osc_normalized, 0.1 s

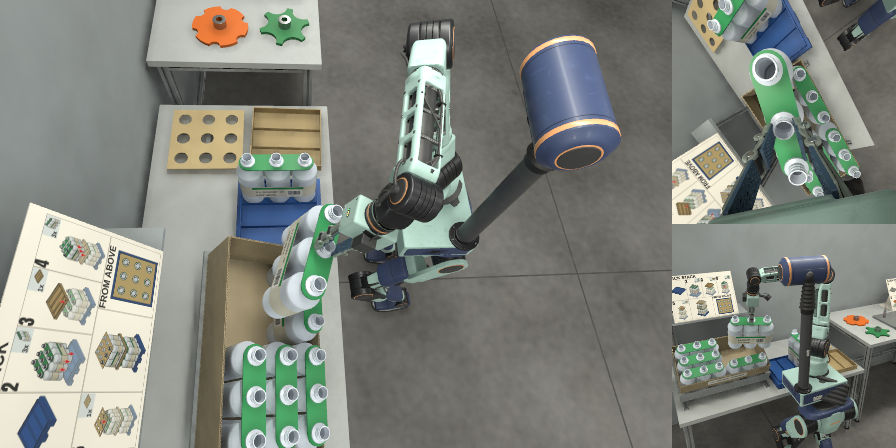R 334 243 1134, 41 -7 -91, -87 28 -41, 31. Base. Camera 411 549 1941, -10 -40 -91, -99 6 9

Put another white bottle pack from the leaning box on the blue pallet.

[0.038, -0.063, 0.033, 0.025, 0.026, -0.110, 1.00, 0.000, 0.000, 0.000]
